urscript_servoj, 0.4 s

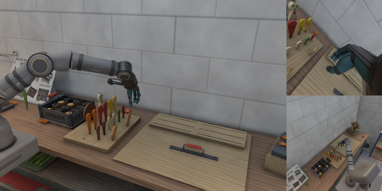R joints 46 48 -8 57 42 57 -68, 504 -386 203, 0 1 -100, 100 1 0, 28, tips 13 19 104, 18 60 105, 4 60 105. Torso joints 582. Base. Camera -408 -862 657, 84 39 -38, 42 -91 1
servoj([0.7951, 0.8346, -0.1460, 0.9896, 0.7260, 0.9994, -1.1786])
rq_move(166)
set_thumb([0.013, 0.019, 0.104])
set_index([0.018, 0.060, 0.105])
set_middle([0.004, 0.060, 0.105])
set_torso([0.582])
set_base([0.000, 0.000, 0.0000])

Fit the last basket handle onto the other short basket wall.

servoj([0.7961, 0.8378, -0.1458, 0.9851, 0.7262, 1.0015, -1.1784])
rq_move(165)
set_base([0.000, -0.061, 0.0019])
